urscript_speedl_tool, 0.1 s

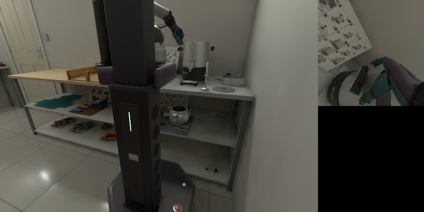R 174 -27 1329, 43 89 -16, 35 0 94, 96, tips 15 -12 123, 23 106 124, 6 106 125, -10 40 66, -21 39 60. Base. Camera 1044, -1 37 93, 100 2 0

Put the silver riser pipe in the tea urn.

speedl(in_tool([-0.023, -0.001, -0.045, -0.02, 0.06, -0.04]), a=5)
rq_move(11)
set_thumb([0.000, 0.085, 0.005])
set_index([0.000, -0.075, 0.003])
set_middle([0.000, -0.065, 0.000])
set_ring([0.000, 0.000, 0.000])
set_little([0.000, 0.000, 0.000])
set_base([0.000, 0.000, 0.00])
